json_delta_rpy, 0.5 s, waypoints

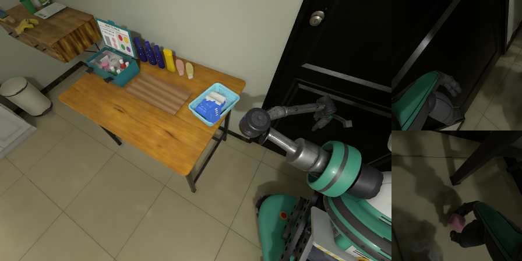R 232 -340 40, -21 20 -96, 50 -82 -28, 44, tips 15 38 124, 24 97 125, 7 97 125, -10 40 66, -22 39 59. L 451 237 700, -16 5 -99, -89 43 16, 29, tips 15 -24 124, 24 -69 126, 7 -68 125, -10 -40 66, -21 -39 60. Base. Camera -263 464 1528, 41 32 -86, 52 -85 -7

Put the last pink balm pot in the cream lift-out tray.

{"right": {"position": {"x": -3.0, "y": 0.4, "z": -1.0}, "rotation": {"roll": 1.0, "pitch": -0.7, "yaw": 1.6}, "thumb": {"thumb_x": 0.1, "thumb_y": -0.1, "thumb_z": 0.7}, "index": {"index_x": 0.0, "index_y": -0.2, "index_z": 0.0}, "middle": {"middle_x": -0.1, "middle_y": 0.1, "middle_z": -0.1}, "ring": {"ring_x": 0.0, "ring_y": 0.0, "ring_z": -0.2}, "little": {"little_x": 0.1, "little_y": 0.0, "little_z": 0.0}}, "left": {"position": {"x": 0.1, "y": -0.1, "z": 0.0}, "grip": 0.30, "thumb": {"thumb_x": 0.2, "thumb_y": -0.2, "thumb_z": -0.8}, "index": {"index_x": 0.0, "index_y": -0.1, "index_z": 0.0}, "middle": {"middle_x": 0.0, "middle_y": 0.1, "middle_z": 0.0}, "ring": {"ring_x": -0.1, "ring_y": -0.1, "ring_z": -0.4}, "little": {"little_x": 0.3, "little_y": 0.1, "little_z": 0.1}}, "base": {"forward": 0.1, "left": -0.1, "turn_left": 0.0}}
